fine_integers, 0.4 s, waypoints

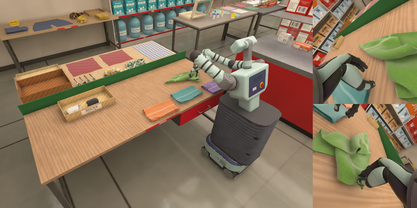R 674 -44 797, 0 0 -100, 40 92 0, 0, tips 15 31 105, 19 44 106, 6 44 105. L 536 135 839, -2 -4 -100, -55 -83 5, 38, tips 12 -14 104, 17 -65 105, 3 -65 105. Base. Camera -550 1367 1814, 62 -45 -64, -58 -81 0
67383,-4373,79682,-6424,-30743,2,0,1484,3132,10521,1886,4392,10599,617,4370,10535,53614,13513,83877,29645,-8960,-184,3816,1246,-1418,10425,1747,-6493,10515,330,-6494,10492,0,0,0

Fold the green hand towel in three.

67516,-4623,79682,-6487,-30727,23,0,1698,6481,8716,1504,2103,9378,466,3275,9935,53483,13408,83773,29725,-8715,-184,3838,1259,-1394,10425,1744,-6497,10513,333,-6497,10488,1,14,1
